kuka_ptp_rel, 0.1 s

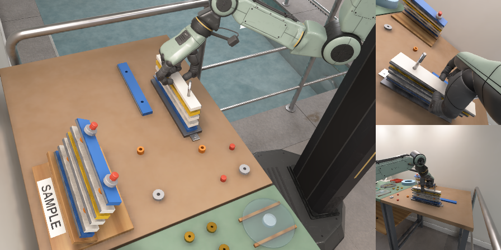R joints 20 -1 109 20 -77 -33, 541 -74 100, 0 0 -100, 97 24 0, 17, tips 22 31 129, 23 80 130, 8 54 76, -14 51 67. Torso joints 772. Base. Camera 733 692 812, -20 -63 -75, -98 20 9

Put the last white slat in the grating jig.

GRIP(1.9)
